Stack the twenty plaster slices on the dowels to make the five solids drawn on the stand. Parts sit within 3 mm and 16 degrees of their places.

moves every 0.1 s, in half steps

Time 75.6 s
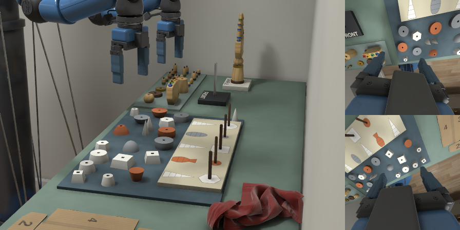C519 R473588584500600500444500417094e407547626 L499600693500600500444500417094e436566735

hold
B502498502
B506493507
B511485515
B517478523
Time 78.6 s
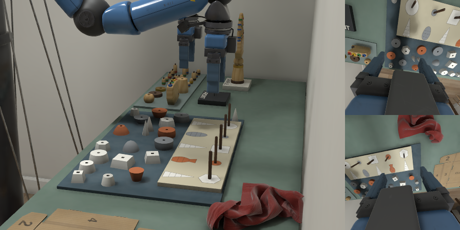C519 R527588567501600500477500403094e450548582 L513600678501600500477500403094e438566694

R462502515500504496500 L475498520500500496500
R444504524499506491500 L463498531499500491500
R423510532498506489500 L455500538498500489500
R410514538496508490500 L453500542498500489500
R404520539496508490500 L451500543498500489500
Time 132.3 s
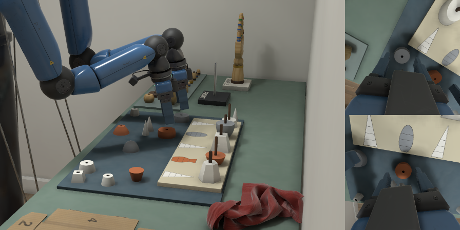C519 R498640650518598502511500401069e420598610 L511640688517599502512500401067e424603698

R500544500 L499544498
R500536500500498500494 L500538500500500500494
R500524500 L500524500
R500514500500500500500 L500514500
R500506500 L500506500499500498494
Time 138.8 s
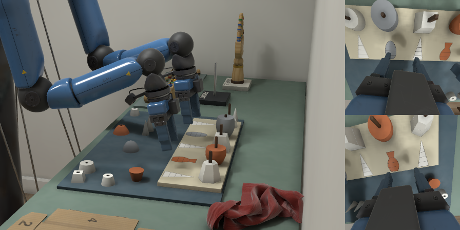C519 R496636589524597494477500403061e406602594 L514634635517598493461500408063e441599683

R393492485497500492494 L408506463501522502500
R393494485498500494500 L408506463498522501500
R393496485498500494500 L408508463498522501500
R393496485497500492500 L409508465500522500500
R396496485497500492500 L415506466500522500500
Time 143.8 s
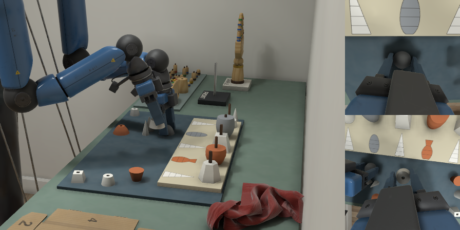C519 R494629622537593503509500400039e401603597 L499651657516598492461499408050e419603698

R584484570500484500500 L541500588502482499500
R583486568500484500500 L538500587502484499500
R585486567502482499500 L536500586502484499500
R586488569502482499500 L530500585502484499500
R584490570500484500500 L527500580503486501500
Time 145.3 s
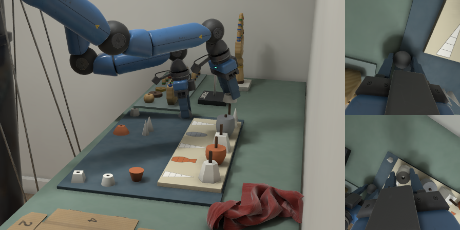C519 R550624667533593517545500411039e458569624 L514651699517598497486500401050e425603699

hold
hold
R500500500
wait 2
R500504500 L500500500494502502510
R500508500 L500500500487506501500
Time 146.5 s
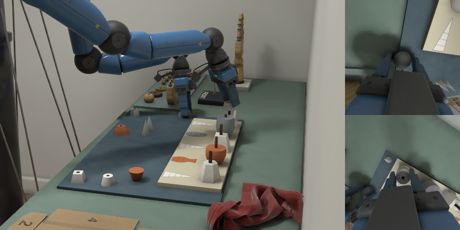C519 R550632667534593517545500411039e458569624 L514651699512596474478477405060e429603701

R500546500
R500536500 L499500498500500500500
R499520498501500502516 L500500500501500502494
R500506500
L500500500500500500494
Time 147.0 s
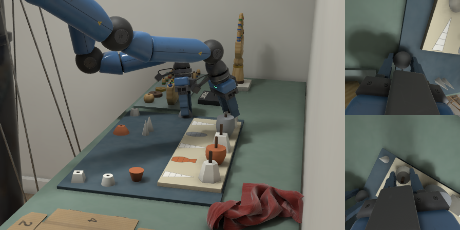C519 R550639667533593517545500411039e460566625 L515651699511596473478476406049e430602701

hold
L500500500500500500494
hold
hold
hold
R492496495 L500492500
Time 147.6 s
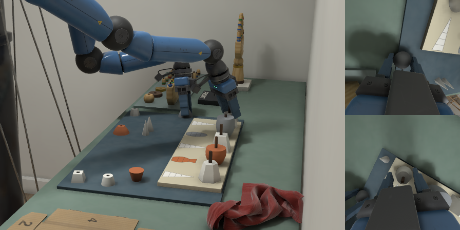C519 R550639667533593517545500411055e460566625 L515651699511596473478476406049e430602701

R483488492 L501482497
R469474484 L506468487
R456464476500502500494 L513456473
R441462459500504500500 L522450453
R433466446500508500500 L530450436
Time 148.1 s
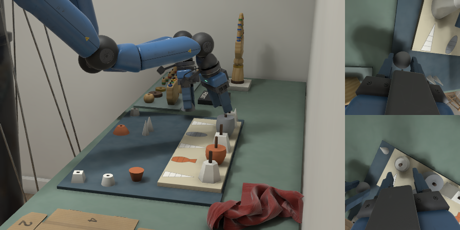C519 R541632661534593517544500410055e448581619 L518642693511596473478476406049e433602701

R427476430498516501500 L538454422
R428486420498520501500 L543458414
R428494416500522500494 L544464413
R428498413500522500500 L543468411
R431502409498524501500 L544470408
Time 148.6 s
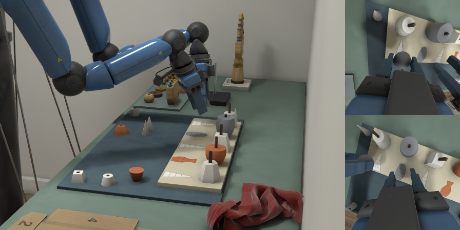C519 R521628640537592511528500404043e427596607 L529632670511596473478476406049e447598696

R433504410498524501500 L547474409
R433506410500522500500 L545480410
R433506410500522500500 L541486415
R433508410499522503500 L535490428
R433508410499524503500 L529494444
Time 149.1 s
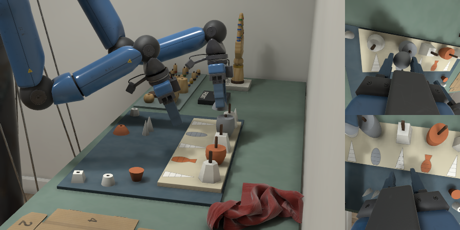C519 R502629615538593503507500400043e407602597 L540627646511596473478476406049e460591686

R433510410498524501500 L519498462
R435510411498522501500 L509500477
R432510411500522500500 L505500490
R432508411500522500500
R433508410498524501500
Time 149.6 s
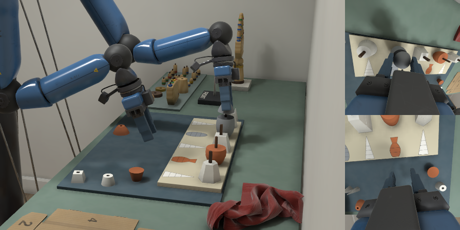C519 R484632591537593495485501401043e386603594 L544627640511596473478476406049e464589683

R435510411497524499500
R436510413497522499500
R435508416498520501500
R441506426500518500500
R453506440500516500500
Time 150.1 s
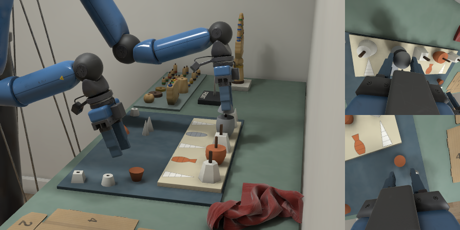C519 R466634568535593488466501406043e373601602 L543627640511596473478476406049e464589683

R469504458498512501500
R481502474498506501500
R490500488
hold
R500500500500502500500
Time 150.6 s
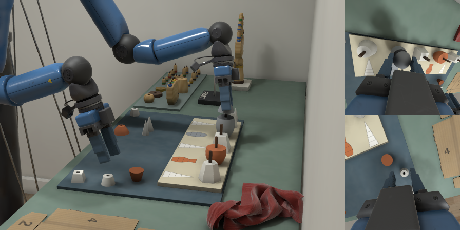C519 R461634562535593486461500408043e372600605 L543627641511596473478476406049e464589683

hold
hold
hold
hold
R500510500 L500502500
R500524500 L500506500
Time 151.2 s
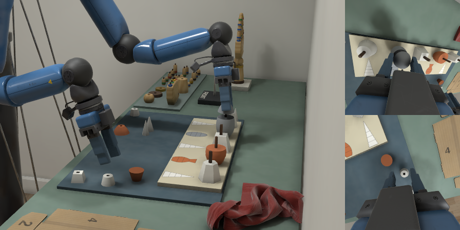C519 R461636562534593486460500408043e372600605 L544627641511596473478476406049e464589683

R499536498 L500510500
R499544498 L500514500
R500544500 L498514501
R498538501498500501494 L498512501
R498524501 L501506502
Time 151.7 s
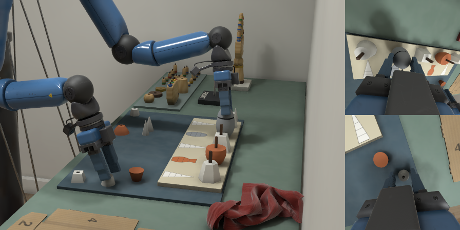C519 R461646562534593485460500408043e370600606 L543631641511596473478476406049e463589683

R500512500 L500502500
R500506500500500500494
R500502500500500500494
R500500500500500500494
R500498500500500500494
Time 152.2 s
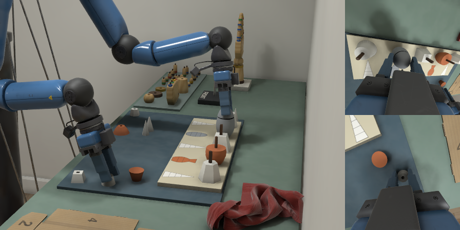C519 R461648562534593485460500408029e370599606 L543631641511596473478476406049e463589683

hold
hold
R500500500500500500494
hold
L500502500500500500516
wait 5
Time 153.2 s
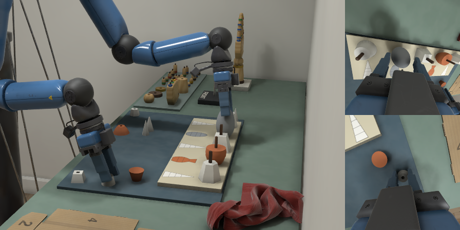C519 R461648562534593485460500408029e370599606 L543631641511596473478476406065e463589683

hold
L500498500
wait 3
R501488502 L494498502
R505476504 L483496503
R515460516500498500500 L468492509
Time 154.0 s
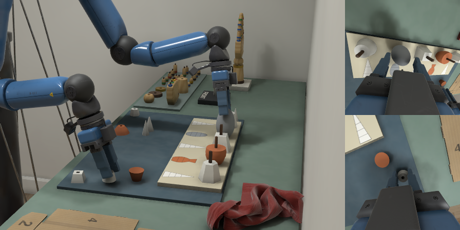C519 R462645562534593485460499408029e370600605 L541631641511596473478476406065e462590683

R529450534500496500500 L453492515500498500500
R545448557502492499500 L441496530501492497500
R559454571502490499500 L430502547504488495494
R566462579500488500500 L424504560507484493500
R570468581500488500500 L420506567507480493500
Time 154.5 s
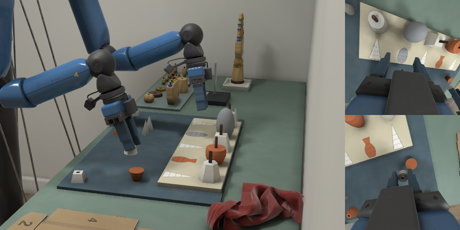C519 R475633577535593487467499406029e378602596 L525630651517596477485479403065e444599690

R570474581502488499500 L418506573507478493500
R570478584502486499500 L419506575509480492494
R570482584500486500500 L420506576509480492500
R571484583500488500500 L420508576510478494494
R571486583502488499500 L420508576510478494500
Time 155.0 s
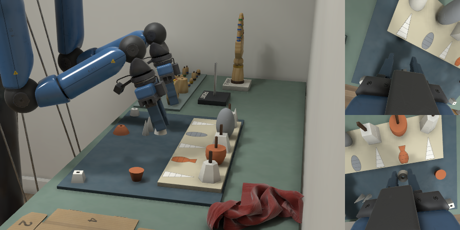C519 R496627603537593492479499402029e399603595 L501632673529595490506488401047e415603700

R571486583502488499500 L420508576510480494494
R570488584500486500500 L418506576510480494493
R570490584500486500500 L419506575510480494500
R571490583502488499500 L425508569510482496500
R572492584502488499500 L432508562510482496500
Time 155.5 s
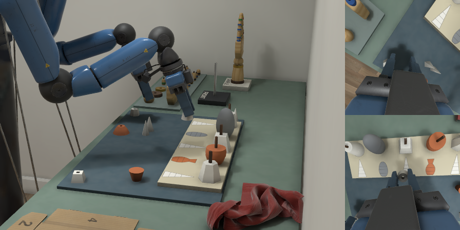C519 R514625623537593495490499401029e421599603 L481633692534594503522495402040e385597706

R572494584502488499500 L444504550508486497500
R571494583502488499500 L455504538506490498500
R571496583502486499500 L469504526506492498500
R572498584500486500500 L482502516
R574498583500488500500 L493500507
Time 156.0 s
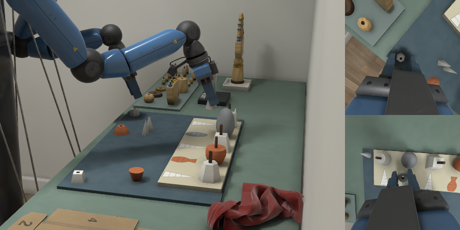C519 R536623649537593500503499400029e441587615 L470634702536593511531500405040e371590706

R572498580502488499500 L498500501
R562500572502488499500
R552502560502492499500
R537502540502494499500
R521500522
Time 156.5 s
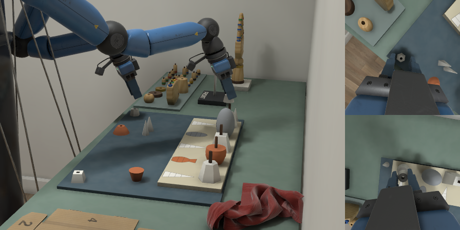C519 R550624666537593504511500401029e456570626 L470635702536593511530500405040e370590706

R510500508500498500500
hold
hold
hold
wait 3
R499504498
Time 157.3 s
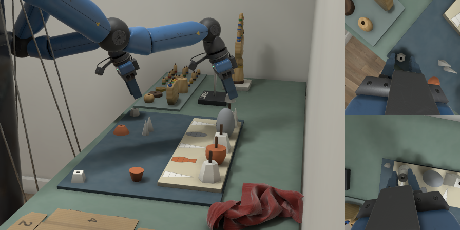C519 R550624666537593504512500401029e457567627 L470635701536593511530500405040e371590706

R499508498
R499512498
R500518500
R500532500
R500540500
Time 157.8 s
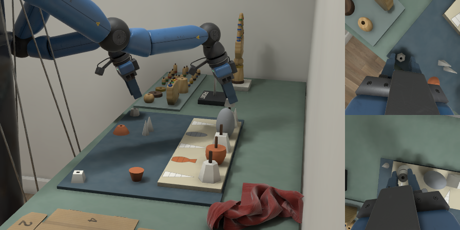C519 R550629666537593504512500401029e458567627 L470635701536593511530500405040e371590706

R500532500
R500518500500500500516
R500508500
hold
hold
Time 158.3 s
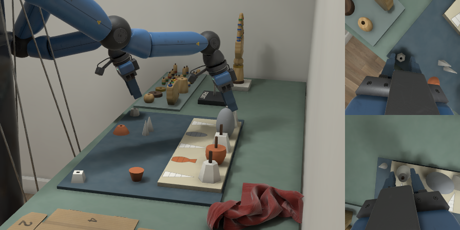C519 R550634666537593504512500401045e458566628 L470635701536593511530500405040e371590706

hold
hold
R492498498
R479496497
R462494496
R444492493500500500521
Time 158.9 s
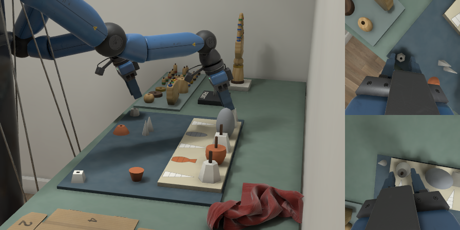C519 R546633665537593504512500401045e454572626 L470635702535593511530500405040e371590706

R421496491501496502500
R404500490500492504500
R394504489499488506500
R388506488498486508500
R387508489498486511500
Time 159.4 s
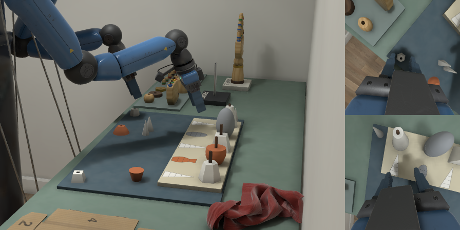C519 R520633663533594507520500402066e433591618 L470635701535593511530500405040e371590706

R388510488496486509500
R388510488496486509500
R388510488498486511500
R387510489498484511500
R388510488496484509500
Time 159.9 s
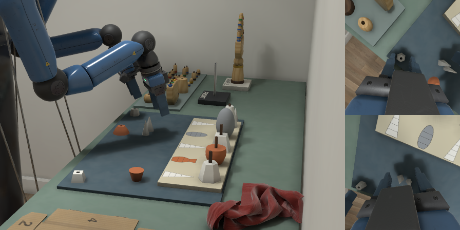C519 R489635659524597508533500406066e413600609 L470635701535593511530500405040e371590706

R392508490496486509500
R398508491498488508500
R414508491497488507500
R432508493497490507500
R455504496499494506500
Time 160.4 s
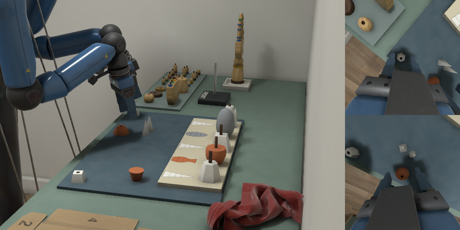C519 R464637657517598508544500410066e399603600 L470634701536593511530500405040e370590706

R473502498499496503500
R487502499
hold
hold
hold
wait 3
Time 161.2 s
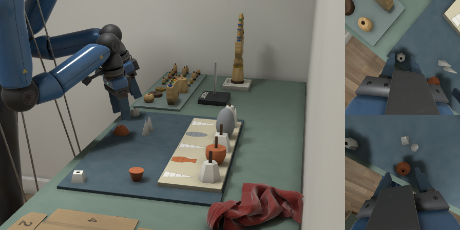C519 R461638656516598508545500411066e397603598 L470635701536593511530500405040e371590706

R501510502 L500510500
R503522501 L498522501
R502536499 L498536501
R502546499 L499546498
R500544500 L499544498
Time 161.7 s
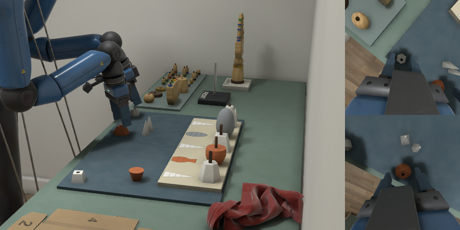C519 R461645656516598508545500411066e396603597 L470642701535593511531500405040e370590706

R500536500500500500494 L500538500500500500494
R500524500 L500526500
R500514500 L500514500
L500504500499500498494
R500502500500500500494
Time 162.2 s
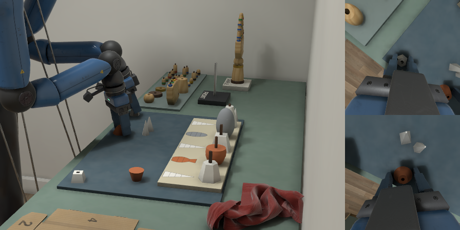C519 R461651656516598508545500411060e395603596 L470648701536593511531500405029e370590706

R500500500 L500500500500500500494
R500498500500500500497
L500500500500500500494
R500500500
L500500500500500500494
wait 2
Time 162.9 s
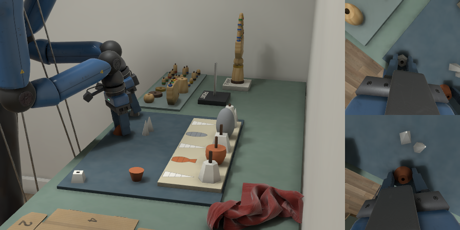C519 R461651656516598508545500411051e395603596 L470648701536593511531500405026e370590706

R501500497500502500500 L500490500
R502500496500504500500 L501480494
R505500492500508500500 L508472476500502500500
R508500486500512500500 L519466455500506500500
R509500477500516500500 L530464431500518500500
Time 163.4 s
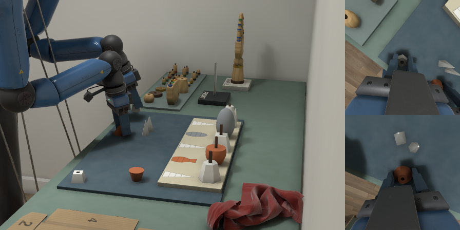C519 R462651655516598507540500408051e395603596 L472642696536593511529500404026e373591711

R514502470500520500500 L536466411500528500500
R521502451497524499500 L540470399500534500500
R524502430497528499500 L543472395500536500500
R524502411500532500500 L543476395499536503500
R524502402500534500500 L541478396499536503500
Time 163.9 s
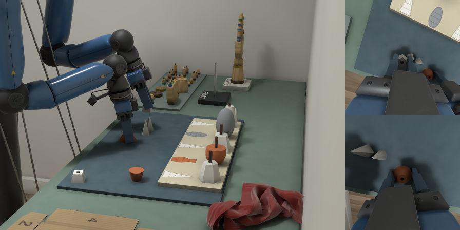C519 R467651639517599503517501401051e391603593 L482635670538593500498500400026e396600714

R519500398497534499500 L541480396500536500500
R513502397497532499500 L542480398499534498500
R506502397497530499500 L540482399497534499500
R500500396497526499500 L541482396498536501500
R495502394497524499500 L541484396500536500500
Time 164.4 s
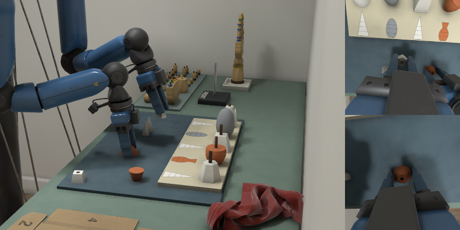C519 R470651609517599498486501401051e383603592 L495629638535593486462500407026e418603699

R493500396497520499500 L541486396500534500500
R489504396497518499500 L542486398498534501500
R487500397497514499500 L542486398498536501500
R483500397498512501500 L541488396499536498500
R479500400498510501500 L541488396499534498500
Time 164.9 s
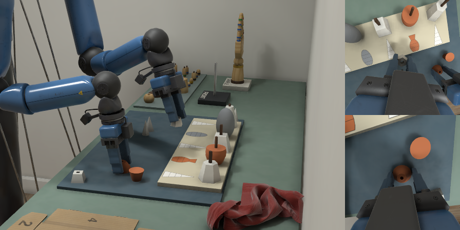C519 R467651583517599496472501404051e378602596 L505626613529593476436500423026e436599680

R481502406497506499500 L542490398500534500500
R482502415497504499500 L540492399500534500500
R484502425 L541492396497534499500
R487502438 L542494398497534499500
R490500450 L540496402500534500500
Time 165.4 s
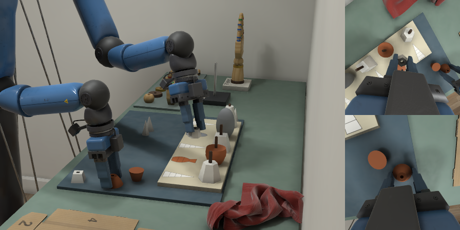C519 R462651561517598495469500405051e381602600 L516624584519593468415500448026e452587661

R492500460 L537496405500532500500
R495500473 L533498418499528498500
R497500483 L528500435499522498500
L519502455498514501500
R501502497 L510502475498508501500
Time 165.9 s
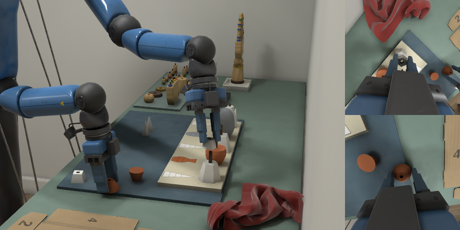C519 R460651555517598495469500405051e383603601 L524624563511593464405499470026e465568645

L505502490499504498500
L502500499
hold
hold
hold
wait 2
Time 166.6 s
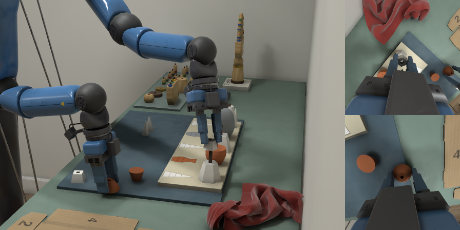C519 R460651555516598494469500405051e383603600 L525624563511593464404500471026e466566644

R500500500506498498509 L501504502
R503500501514494496500 L501508502
R506500498522492493500 L501512502
R506500498528490492500 L500516500
R505500497525490494500 L500530500
